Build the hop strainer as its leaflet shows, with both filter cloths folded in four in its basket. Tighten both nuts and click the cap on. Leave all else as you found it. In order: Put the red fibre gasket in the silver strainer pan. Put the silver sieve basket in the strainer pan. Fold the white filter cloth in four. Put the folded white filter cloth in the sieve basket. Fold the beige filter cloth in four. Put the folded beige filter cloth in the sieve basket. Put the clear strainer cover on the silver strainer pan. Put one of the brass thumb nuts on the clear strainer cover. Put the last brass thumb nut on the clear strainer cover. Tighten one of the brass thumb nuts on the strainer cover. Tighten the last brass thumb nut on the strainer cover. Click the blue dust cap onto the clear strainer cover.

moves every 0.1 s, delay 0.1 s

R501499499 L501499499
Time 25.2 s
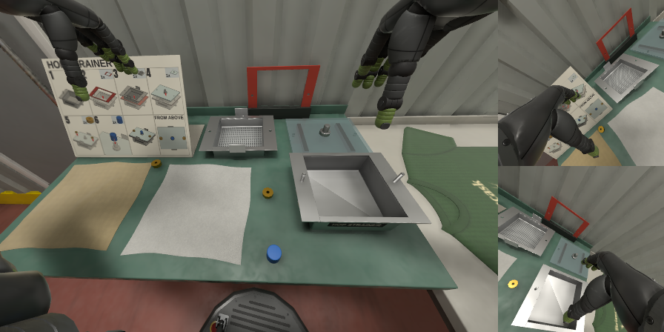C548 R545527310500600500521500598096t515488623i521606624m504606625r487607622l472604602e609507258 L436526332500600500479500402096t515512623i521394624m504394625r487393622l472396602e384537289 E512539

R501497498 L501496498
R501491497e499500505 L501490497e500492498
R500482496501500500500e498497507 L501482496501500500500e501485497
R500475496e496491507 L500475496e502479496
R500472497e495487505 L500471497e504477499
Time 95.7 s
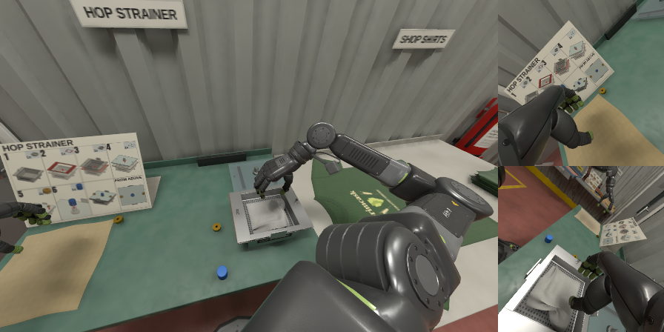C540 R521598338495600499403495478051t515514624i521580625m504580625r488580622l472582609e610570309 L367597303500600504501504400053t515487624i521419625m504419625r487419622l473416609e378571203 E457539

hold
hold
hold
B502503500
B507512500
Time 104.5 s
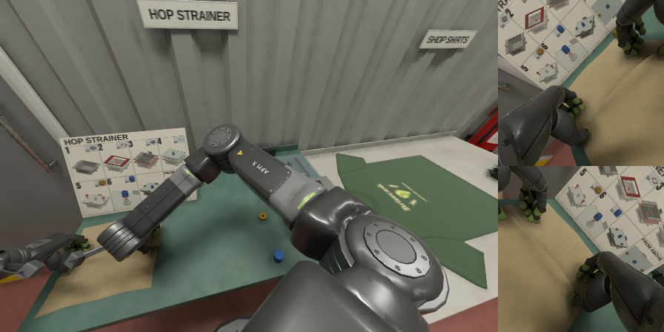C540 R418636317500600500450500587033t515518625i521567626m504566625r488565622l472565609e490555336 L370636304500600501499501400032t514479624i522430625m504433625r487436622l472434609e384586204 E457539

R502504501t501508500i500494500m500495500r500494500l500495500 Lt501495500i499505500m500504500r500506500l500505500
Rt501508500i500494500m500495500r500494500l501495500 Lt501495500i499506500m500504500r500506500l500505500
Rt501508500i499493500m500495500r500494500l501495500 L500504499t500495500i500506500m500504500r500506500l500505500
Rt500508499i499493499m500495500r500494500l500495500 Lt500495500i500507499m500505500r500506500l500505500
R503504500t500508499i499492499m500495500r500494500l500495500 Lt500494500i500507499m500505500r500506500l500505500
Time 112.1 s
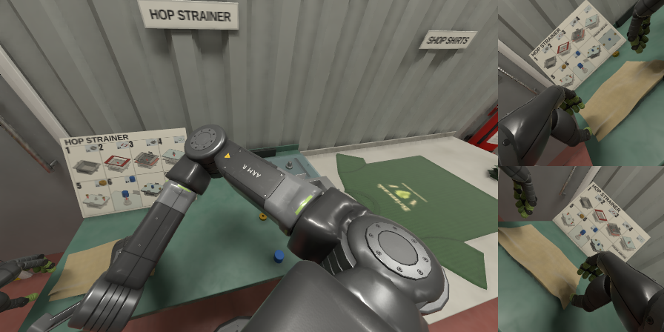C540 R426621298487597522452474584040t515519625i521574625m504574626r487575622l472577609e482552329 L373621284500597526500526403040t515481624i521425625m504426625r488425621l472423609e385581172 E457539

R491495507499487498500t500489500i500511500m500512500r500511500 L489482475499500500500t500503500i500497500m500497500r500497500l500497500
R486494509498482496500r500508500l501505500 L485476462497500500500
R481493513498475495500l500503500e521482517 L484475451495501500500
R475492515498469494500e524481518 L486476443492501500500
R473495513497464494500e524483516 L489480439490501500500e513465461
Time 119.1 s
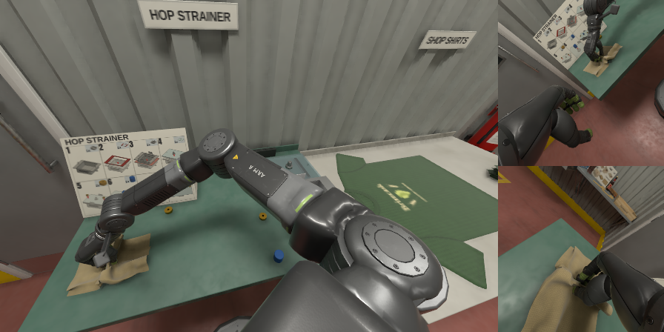C540 R397636301499600500404499471001t516533625i521549625m506549626r487547622l472549609e487557334 L360602230500600500497500400045t515483624i521423625m504423625r488423621l472420609e397552141 E457539

hold
R502491501
R503481501
R503468501
R505462500
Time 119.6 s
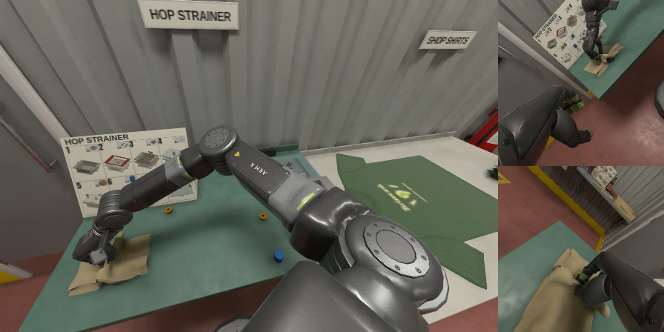C540 R397632301499600500404499471001t516533625i521549625m508549626r487547622l472549609e488555334 L360602230500600500497500400045t515483624i521423625m504423625r488423621l472420609e397552140 E457539

R506451501e509469505
R509445501e511465505
R513442503e515466506
R519443505e520469508
R529451509500501499500
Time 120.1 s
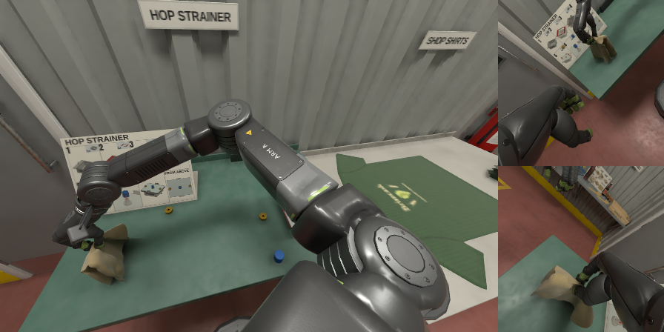C540 R401607302499600500404499471001t516533625i521548625m508549626r487547622l472549609e494541338 L360602230500600500497500400045t515483624i521423625m504423625r488423621l472420609e397551140 E457539

R539458512
R549473515
R555483517e550488517
R557490519500501500500e555492516
R558493519e557496513
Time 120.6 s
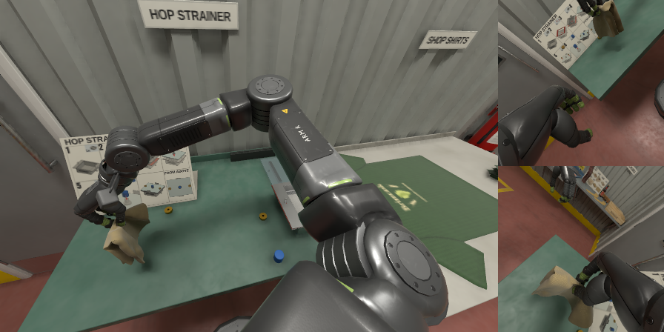C540 R422592309499600500404499472001t516533625i521548625m508549626r487547622l472549609e514530345 L360602230500600500497500400045t515483624i521423625m504423625r488423621l472420609e397552140 E457539

R557494519500501499500e558500510
R558494519e560504507
R558493519e561507503
R558493519500501499500e564509499
R558494519e563512494
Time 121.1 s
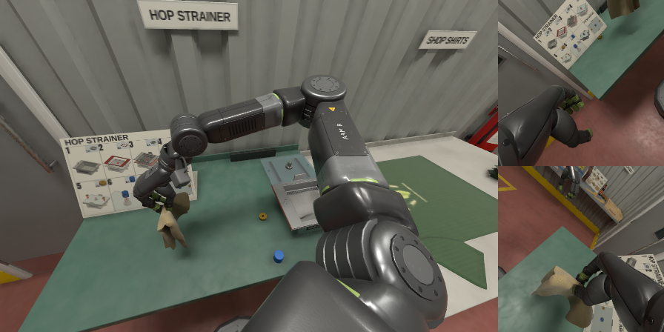C540 R449589318499600501404499473001t516533625i521548625m508549626r487547622l472549609e543531349 L359602230500600500497500400045t515483624i521423625m504423625r488423621l472420609e397552140 E457539

R557494518499501499500e563516490
R557494519e562519485
R557494519500501499500
R558494520
R558493520500501499500
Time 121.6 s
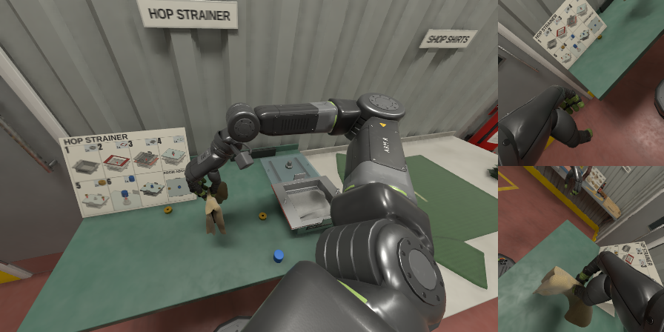C540 R476585326499600500403499475001t516533625i521548625m508549626r487547622l472549609e574538344 L359601230500600500497500400045t515483624i521423625m504423625r488423621l472420609e396551140 E457539

R557494520
R557494520
R556493520500501499500
R556494520
R554495519
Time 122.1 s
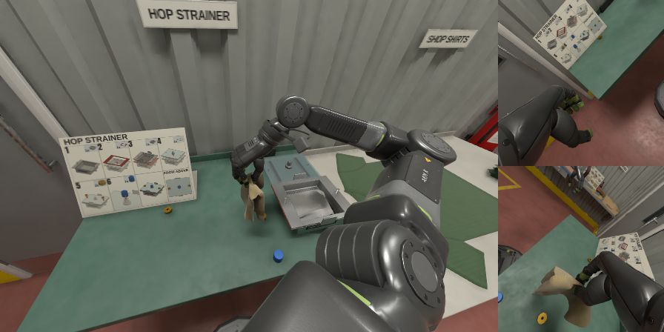C540 R504582335499600500403499477001t516533625i521548625m508549626r487547622l472549609e597553328 L359601230500600500497500400045t515483624i521423625m504423625r488423621l472420609e396551140 E457539

R551497517
R545498515e515522476
R540500513500501499500
R536502512
R535503511
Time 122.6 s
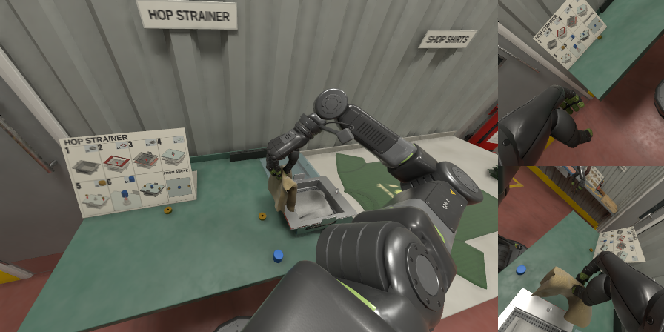C540 R527581342499600501403499478001t516533625i521548625m508549626r487547622l472549609e607565315 L359602230500600500497500400045t515483624i521423625m504423625r488423621l472420609e396552140 E457539

R535504510
R534504509
R530504508e504511487
R524502507
R514501505
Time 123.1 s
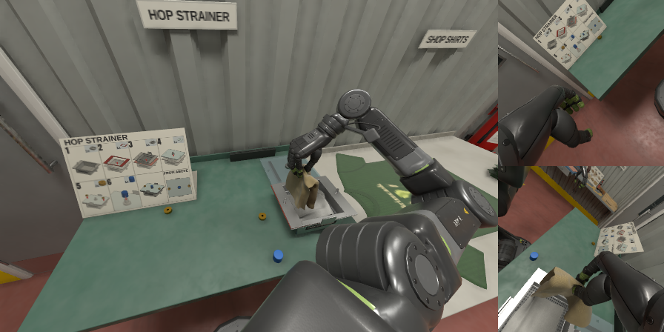C540 R543583346500600500402500478001t516533625i521548625m508549626r487547622l472549609e611571306 L359602230500600500497500400045t515483624i521423625m504423625r488423621l472420609e396552140 E457539

hold
hold
hold
hold
hold
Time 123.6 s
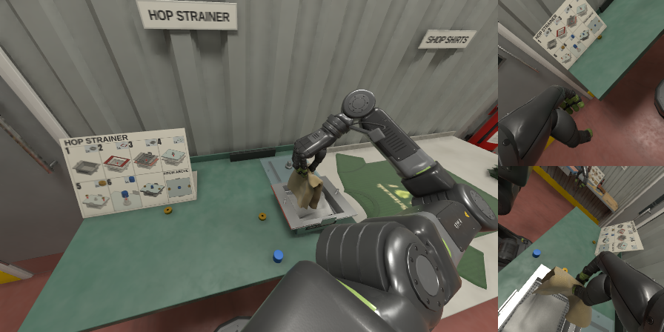C540 R546584347500600500402500478001t516533625i521548625m508549626r487547622l472549609e611572305 L359602230500600500497500400045t515483624i521423625m504423625r488423621l472420609e396552140 E457539

R498500501
R497501502
hold
R498500501
hold
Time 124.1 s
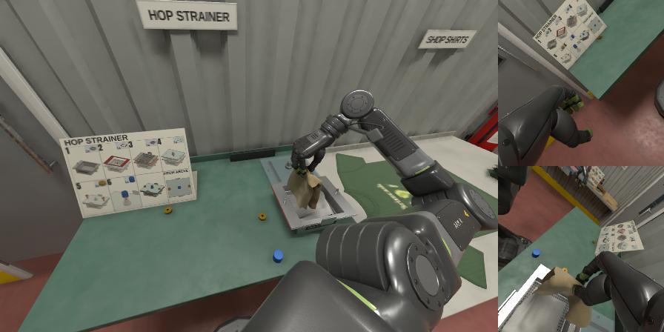C540 R545584347500600500402500478001t516533625i521548625m508549626r487547622l472549609e611572305 L359602230500600500497500400045t515483624i521423625m504423625r488423621l472420609e396552140 E457539

hold
hold
hold
hold
hold
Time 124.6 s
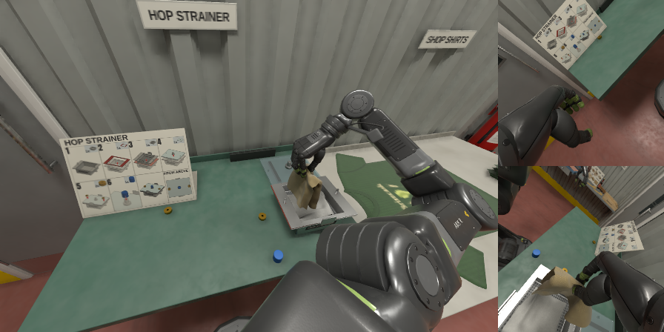C540 R545584347500600500402500478001t516533625i521548625m508549626r487547622l472549609e611572305 L359602230500600500497500400045t515483624i521423625m504423625r488423621l472420609e396552140 E457539

hold
hold
hold
R504510502
R509520503499499500500
R514530504499499501500
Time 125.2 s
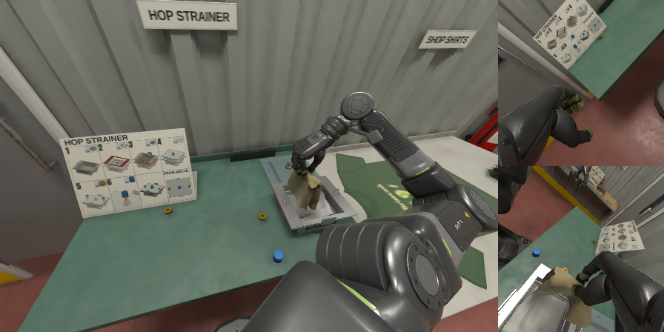C540 R546586347500600500403500478001t516533625i521548625m508549626r487547622l472549609e611572305 L359602230500600500497500400045t515483624i521423625m504423625r488423621l472420609e396552140 E457539

R514532505499499503500e503512484
R515534505499500504500e502515483
R516533505499500504500e502514483
R519532505499500504500e502512483
R522529506499500505500e501511485
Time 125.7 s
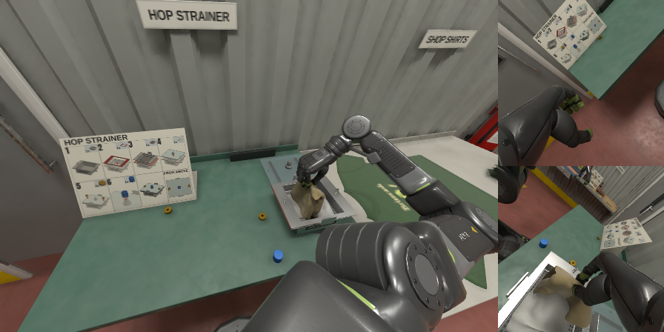C540 R553602349495600498403494477001t516533625i521549625m508549626r487547622l472549609e613578297 L359602230500600500497500400045t515483624i521423625m504423625r488423621l472420609e396552140 E457539

R523526506499500505500
R523523506499500505500
R521519506499500504500
R519516506499500503500
R517514505499500503500
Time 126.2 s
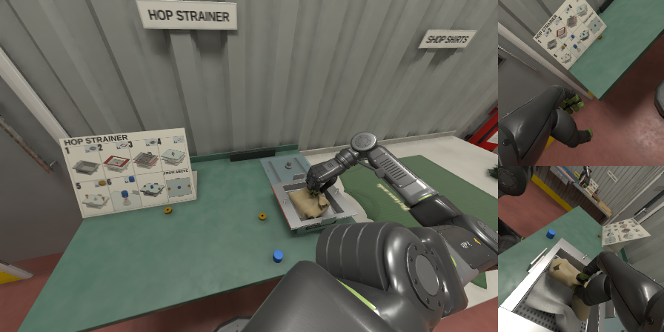C540 R564614352486599496404486477001t516533624i521549625m508550626r487547622l472549609e613582291 L359602230500600500497500400045t515483624i521423625m504423625r488423621l472420609e396552141 E457539

R515512504500500503500t504538482i497479489r500501500l500501501
R510507503t502527489i499491495m497496496r499508501l498507502
R504502502t500501498i500512501m496514499r498524503l498520502
Rt499481501i500526501m499529501r498532501l500527500
Rt499476501i499525500m499524500r500521499l502525499
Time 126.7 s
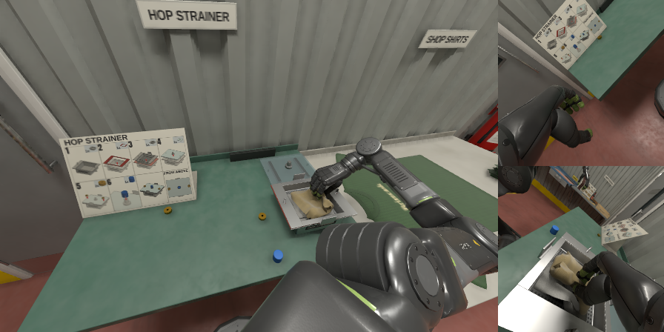C540 R569618353483598496404482477004t516537623i522555626m505557625r486561624l470561611e613583290 L359602230500600500497500400045t515483624i521423625m504423625r488423621l472420609e396552141 E457539

Rt499478501i499519499m499515499r502509497
Rt500492499i499509498m499506498r502504498l502507499
Ri500504499
Rm500502500
hold
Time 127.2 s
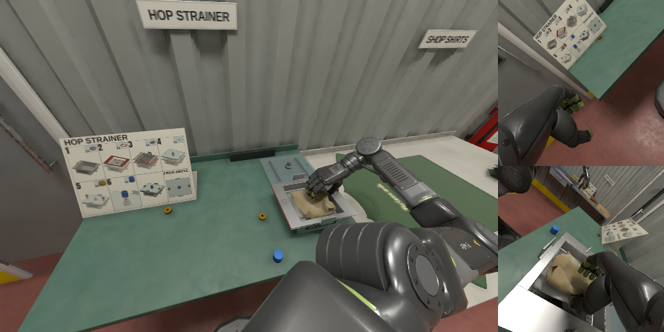C540 R569618353483598496404483477050t515514624i521579625m504579625r488579622l473582609e613583290 L359602230500600500497500400045t515483624i521423625m504423625r488423621l472420609e396552141 E457539

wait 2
R499498501
R500493501
R500488501
R500482500e500499502
R500478500e500498503
R499475501500500499500
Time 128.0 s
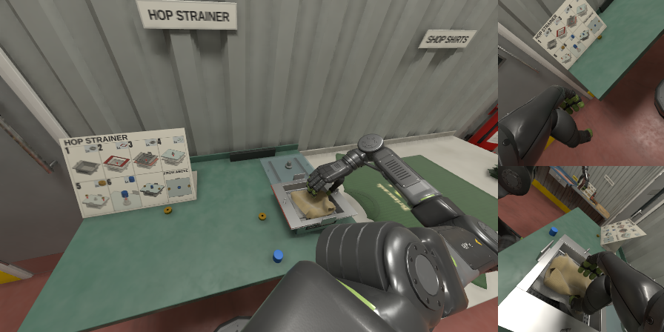C540 R570614353483598496404483477050t515514624i521579625m504579625r488579622l473582609e613582291 L359602230500600500497500400045t515483624i521423625m504423625r488423621l472420609e396552141 E457539

R496474500500500498500e504486504
R488471498501500494500e506479504
R481469496501500492500
R479471496502500491500
R482478497502500493500
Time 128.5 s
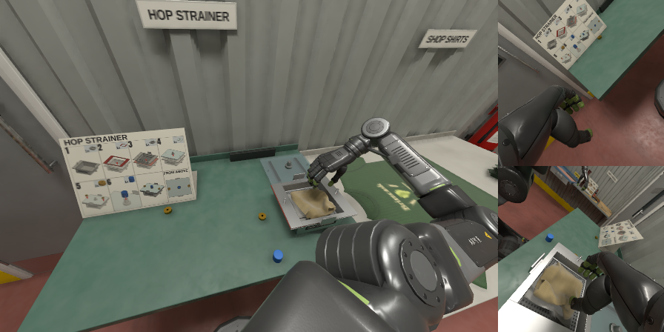C540 R566601352490599497403489477050t515514624i521579625m504579625r488579622l473582609e615575293 L359601230500600500497500400045t515483624i521423625m504423625r488423621l472420609e396552141 E457539

R489488498501500495500
hold
R499499500
hold
hold
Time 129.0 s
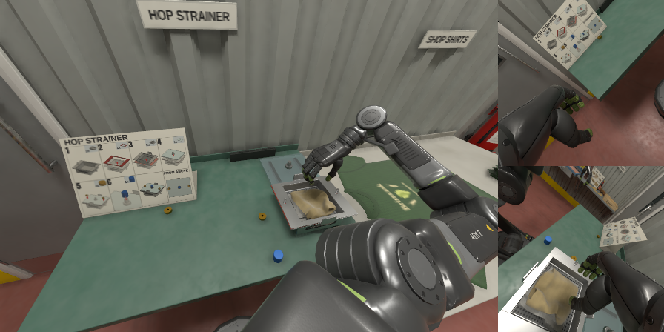C540 R562595351497600499403497477050t515514624i521579625m504579625r488579622l473582609e615572295 L359602230500600500497500400045t515483624i521423625m504423625r488423621l472420609e396552140 E457539

R499500501t500500501i500501501
Rt500494501i500508502m500504501r500494498l500499500
Rt500485501i501513501m501513501r501477488l502483498
Rt500478499i502521499m502522501r502462465l505463483
Rt500480498i502519498m502522500r502469454l506460462
Rm502515499r502485459l504476455
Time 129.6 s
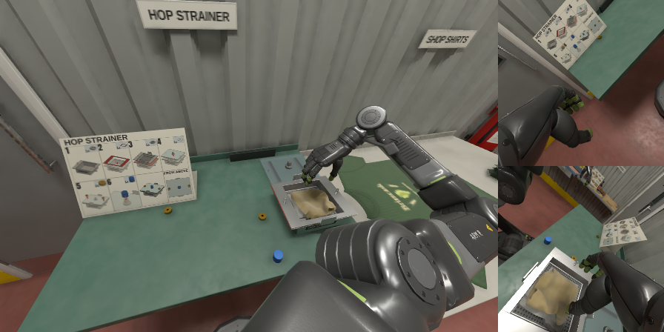C540 R562595351497600499403497477085t515497625i523598626m505596627r489547599l476553601e615572295 L359602230500600500497500400045t515483624i521423625m504423625r488423621l472420609e396552140 E457539

Rm501507499l502493470
hold
Rr500500498
Rr500500498l500500498
Rr500500499 Lt500502500i500498501m500499500
Rl500500498 Lt500509501i501490502m500494501r500508498l501503500
Lt500519501i502482501m501484501r501528483l503520495
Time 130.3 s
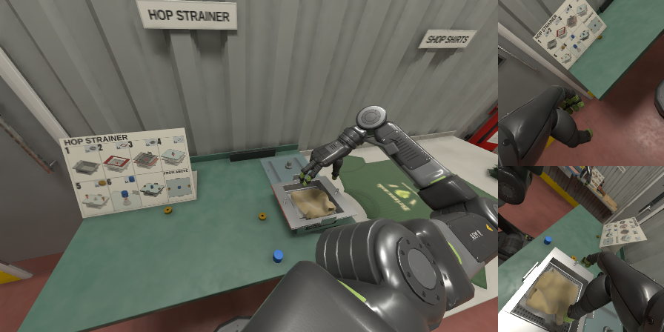C540 R562595351497600499403497477096t515488623i523606624m506606626r490540566l479538562e615572295 L359602230500600500497500400046t515484624i521422625m504423625r488423621l472420609e396552140 E457539

Rl500500499 Lt500523500i502480500m502476501r502536463l507538477
Lt500520497i502482497m502477499r502526454l506536459
Rl500501499 Lt500512498i501489498r502511466l504519457
Lr501502484l501504475
hold
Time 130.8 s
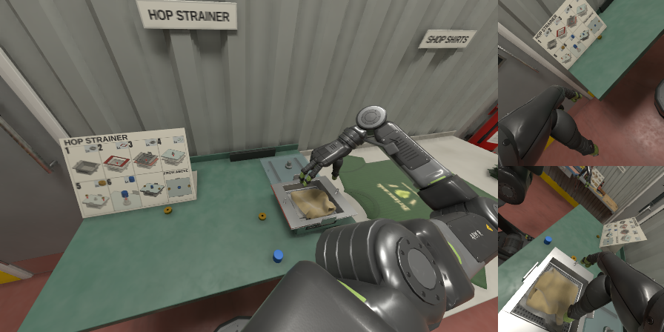C540 R562595351497600499403497477096t515488623i523606624m506606626r490540566l479539560e615572295 L359602230500600500497500400096t515511623i524396625m506394625r490460572l479462566e396552140 E457539

Lr500500495l500500496
Lr500500498l500500498
Lr500500498l500500498 B500498498
Lr500500499 B498492492
B496482481
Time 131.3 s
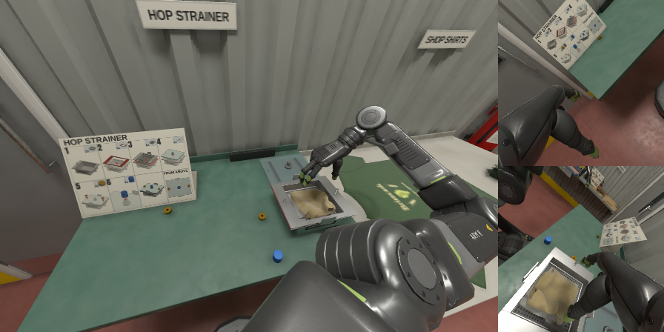C539 R562595351497600499403497477096t515488623i523606624m506606626r490540566l479539560e615572296 L359602230500600500497500400096t515513623i524394624m506394625r490460568l479461560e396552140 E457539

B493471470
Lr500499499 B490461459
B487452450
B485446443
B483441438
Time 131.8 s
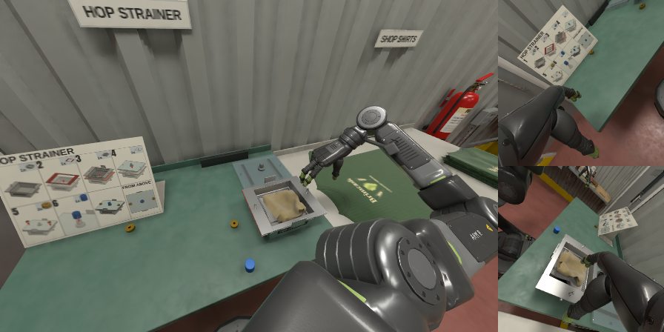C540 R563595351497600499403497477096t515488623i523606624m506606626r490540566l479539560e612572296 L360602230500600500497500400096t515513623i524394624m506394625r490460566l479461560e396552137 E457539

B482437435
B482437434
B482439436
B483443439
B486447445
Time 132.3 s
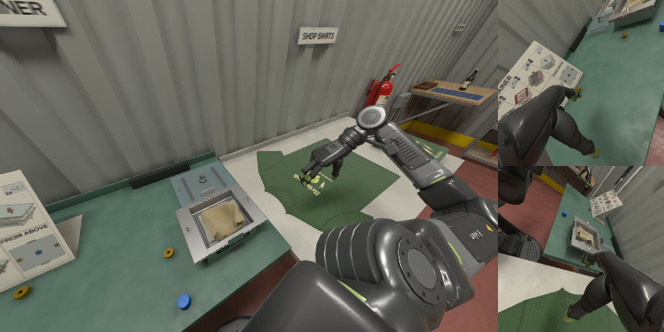C540 R562595351497600499403497477096t515488623i523606624m506606626r490540566l479539560e610572295 L359601229500600500497500400096t515513623i524394624m506394625r490460566l479461560e395552136 E457539

B488454451
B490463461
B493472470
B496483482
hold
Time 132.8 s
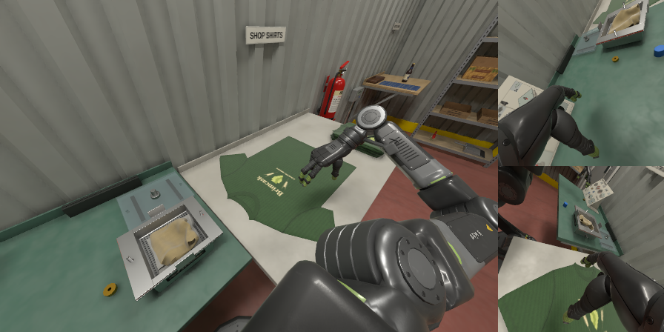C540 R561595351497600499403496477096t515488623i523606624m506606626r490540566l479539560e612572295 L358601229499600500497500400096t515513623i524394624m506394625r490460566l479461560e394552139 E457539

hold
hold
hold
hold
hold
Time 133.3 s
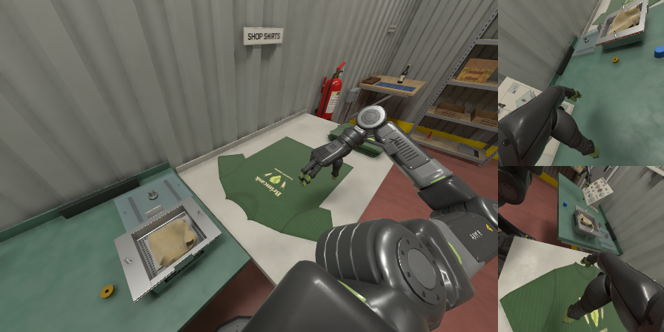C539 R562595351497600499403497477096t515488623i523606624m506606626r490540566l479539560e615572296 L359602230500600500497500400096t515513623i524394624m506394625r490460566l479461560e396552141 E457539

hold
hold
hold
hold
E508503
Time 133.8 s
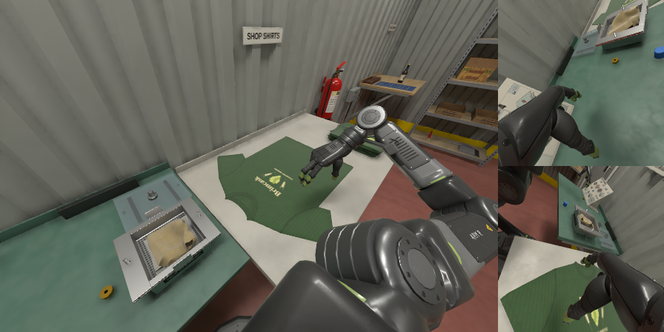C540 R562595351497600499403497477096t515488623i523606624m506606626r490540566l479539560e615572295 L359602230500600500497500400096t515513623i524394624m506394625r490460566l479461560e396552141 E457539

E532510
E565520
E595529
E610534
E605532
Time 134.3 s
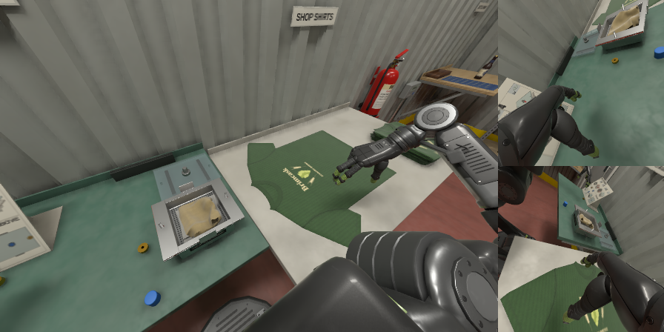C544 R592593332497600500400497503096t515488623i523606624m506606626r490540566l479539560e628571265 L364600268500600500471500404096t515513623i524394624m506394625r490460566l479461560e376550172 E472544

E578524
hold
hold
hold
hold
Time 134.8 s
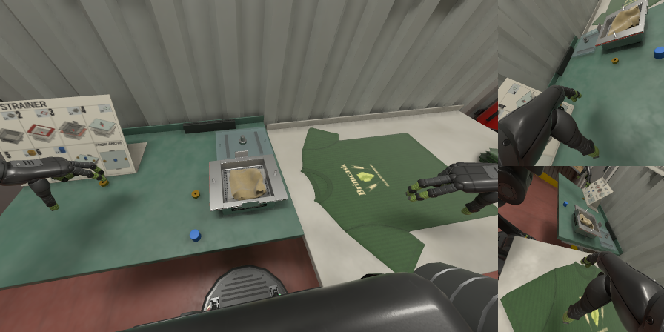C550 R620591299497600501406497535096t515488623i523606624m506606626r490540566l479539560e632569223 L384598312500600500442500419096t515513623i524394624m506394625r490460566l479461560e364548217 E491549

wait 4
R490500509500501500500t500502501i500495501m500498500 Lt500493501i500505501m500503500
R478500518t500507501i500489501m500492500 Lt500487501i500511501m500508500
R463499531500502500500t500511501i500486501m500488500 Lt500484501i500514501m500512500
R453499539500503500500t500513501i500488500m500489500 Lt500486500i500512500m500512500
R445499544500504499500t500512500i500489500m500489500e509486537 Lt500487500i500511500m500512500
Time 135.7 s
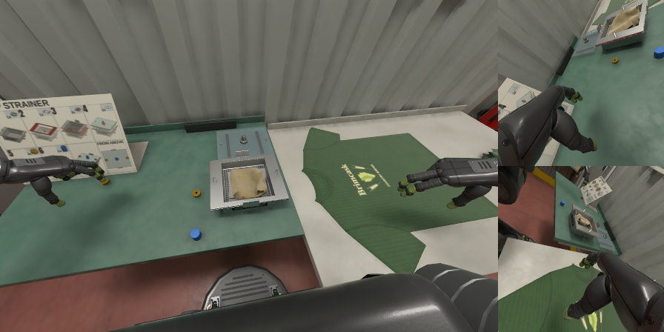C550 R613591304497600501407497537087t515495624i523595626m506599626r490540566l479539560e634567227 L384598313500600500441500419082t515501624i524405626m506401625r490460566l479461560e364548218 E491549

R442500546500504499500t500511500i500489500m500488500 Lt500487500i500511500m500512500
R442499547500504500500t500512500i500488500m500488500 Lt500494500i500511500m500512500
R441500547500504501500t500512500i500488500m500488500 Lt500495500i500505500m500510500
R442499547500504500500t500511500i500495500m500488500 Li500504500m500505500
R441499547501504500500t500508500i500495500m500495500 Lm500501500
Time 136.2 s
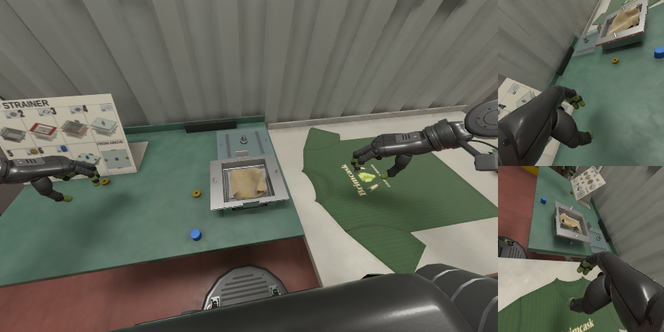C550 R586591326498600500410498543051t515513625i523577626m506581626r490540566l479539560e637556248 L384598312500600500441500419050t515486624i524421626m506419625r490460566l479461560e364548218 E491549

R442499548501504500500t500502500m500495500 Lt501488499i500508499m500505499r500500498l500499498
R442500548501504500500t500499500i500499500m500499500 Lt500498500i500502500m500501500r499500500l500500499
R442500547501504500500t500506499i500496499m500494499r500500499l500500499e472473564 Lt500501500i500499500m500501500
R442499547501504500500t500502500i500499500m500499500r499500500l500499500e465472562 Lr500500501l500500501
R442498547501504500500t500505499i500497499m500497499r500500499l500500499
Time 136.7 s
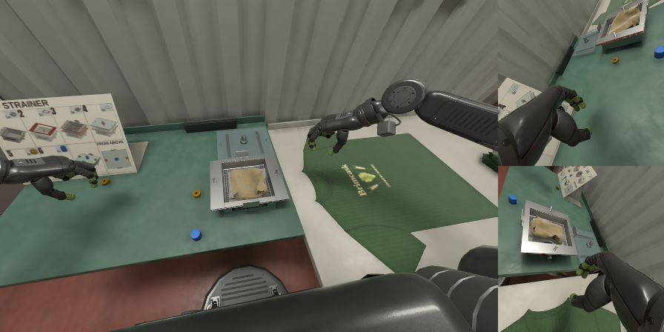C550 R557592348499600500412499548038t515519624i523572625m506573625r490540566l479539560e629542280 L384598312500600500441500419041t515480624i524425625m506423625r490460566l479461559e364548217 E491549

R441498548501504500500t500499500i500501500m500501500r500500501l501500500
R442499547501504500500i500501500
R442500547501504500500
R443504546501504500500e443496543
R443509546501504500500e437502541
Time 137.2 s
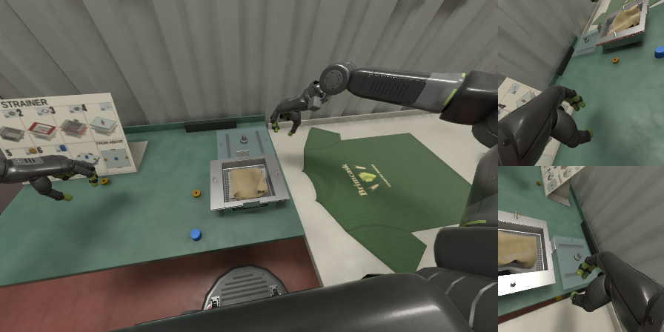C551 R530591370500600499415500553035t515522624i523572625m506572625r490540566l479539559e607533307 L384598312500600500441500419045t515483624i524423625m506423625r490460566l479461560e365548217 E491549

R446519545501503500500e435510536
R449529542501503500500
R454535538
R461536532501502501500
R476532521501502501500
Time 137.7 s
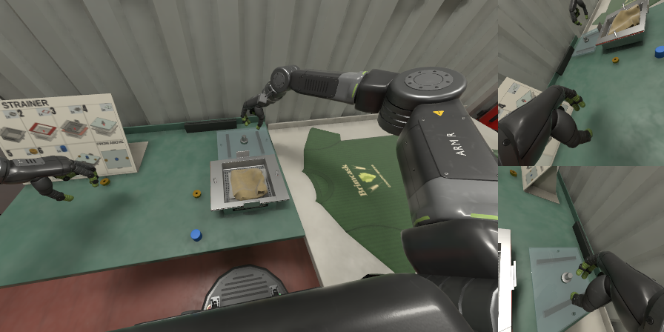C551 R504602391501600499418501557035t515522624i523572625m506572625r490540567l479539559e576540323 L384598312500600500441500419045t515483624i524423625m506423625r490460566l479461560e365548217 E491549

R490526510
R499515503
hold
hold
hold
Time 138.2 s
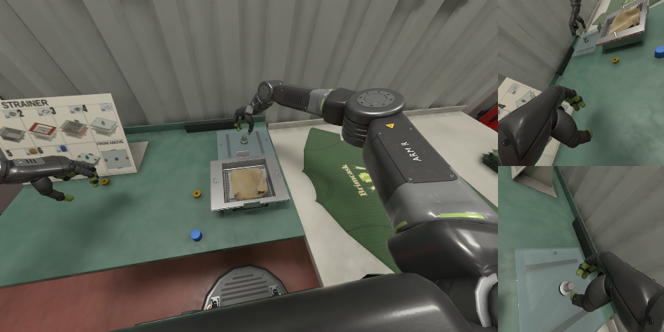C551 R497613397500600500419500559035t515522624i523572625m506572625r490540567l479539559e566549326 L385598312500600500441500419045t515483624i524423625m506423625r490460566l479461560e365548217 E491549

hold
hold
R503499499
R503498498
R503498498
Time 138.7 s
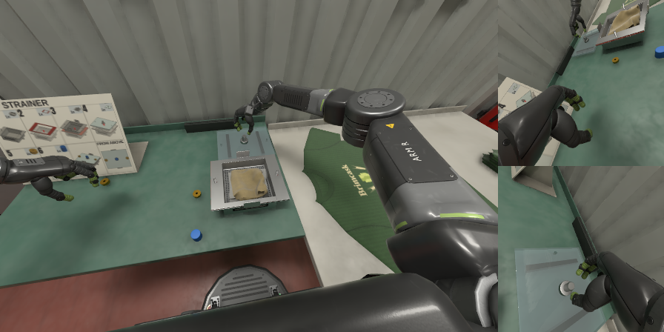C551 R497613397500600500419500559035t515522624i523572625m506572625r490540567l479539559e566549326 L384598312500600500441500419045t515483624i524423625m506423625r490460566l479461560e365548217 E491549

hold
hold
hold
R500506498t500494500i500506500m500506500
R500513497501500501500e500504500
R499519497
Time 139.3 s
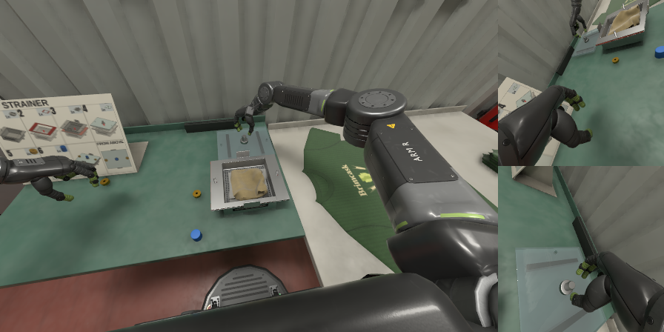C550 R497615397500600500419500559040t515519624i523575625m506575625r490540567l479539559e566550326 L384598312500600500441500419045t515483624i524423625m506423625r490460566l479461560e365548217 E491549

R500519498502500501500i500502500m500502500
R500520498t500499500
R501519499
R501515500
R501510500
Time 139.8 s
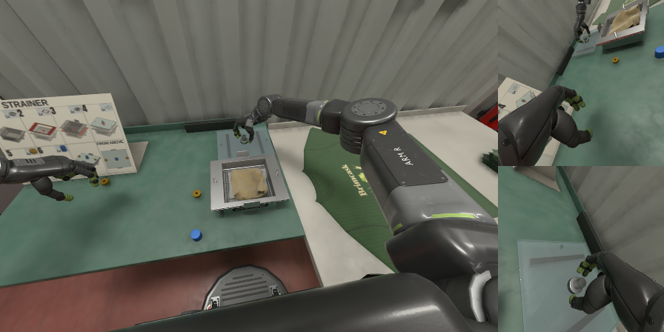C551 R496625396499600502419498559047t515516624i523578625m506578625r490540567l479539559e566554325 L384598312500600500441500419045t515483624i524423625m506423625r490460566l479461560e365548217 E491549

R501505499
hold
hold
Rt500505500i500495500m500495500
Rt500511500i500489500m500489500
Rt500512500i500489500m500488500
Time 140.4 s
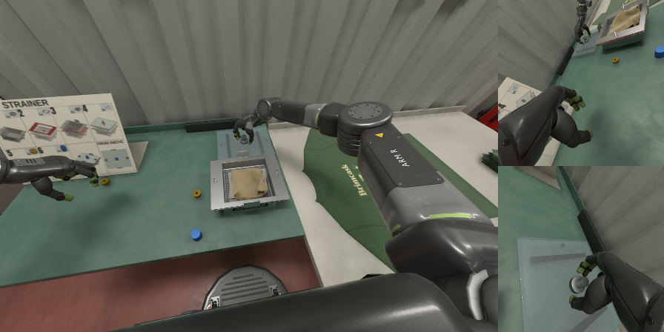C550 R496626396499600502419498559046t515516624i523577625m506577625r490540567l479539559e565556326 L384598312500600500441500419045t515483624i524423625m506423625r490460566l479461560e365548217 E491549

Rt500512500i500490500m500493500
Rt501500500i500500499m500499500r500500499
Rt501512497i499495498m500494497r500500498l500500499
Rt503526491i498488496m499487494r500500497l500500497
Rt504536486i498483495m499483493r500500497
Rt504534487i498483495r500500497
